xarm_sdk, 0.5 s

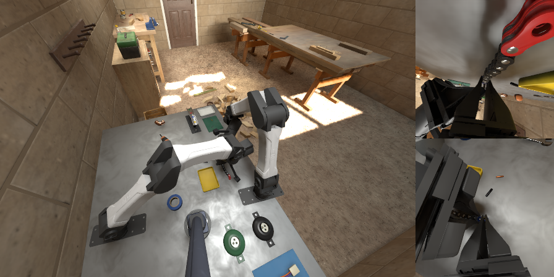R 292 -156 34, -37 52 -77, 82 57 -1, 3. L 266 -161 13, 68 13 -72, -21 98 -3, 11. Camera -86 -18 640, 62 -15 -77, -23 -97 0
right.set_servo_cartesian([291.6, -156.4, 33.6, -179.2, -39.9, 124.2])
right.set_gripper_position(39)
left.set_servo_cartesian([265.6, -161.0, 13.5, -177.5, 44.0, -166.0])
left.set_gripper_position(121)

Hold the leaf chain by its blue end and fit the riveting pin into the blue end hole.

right.set_servo_cartesian([291.6, -156.6, 28.7, -179.4, -40.2, 125.3])
right.set_gripper_position(0)
left.set_gripper_position(111)
